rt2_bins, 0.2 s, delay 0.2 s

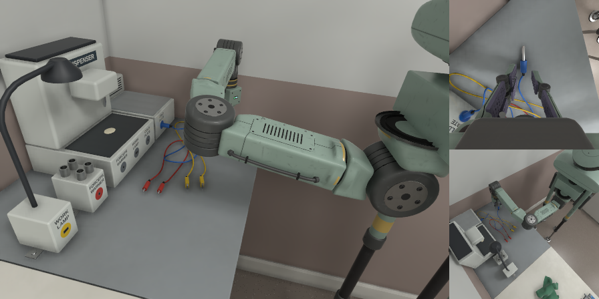R 571 -401 53, 0 0 -100, -76 64 0, 28. Base. Camera 528 458 503, 3 -85 -53, -99 -8 8

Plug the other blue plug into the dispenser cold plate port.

0 128 128 118 128 128 128 203 128 128 128
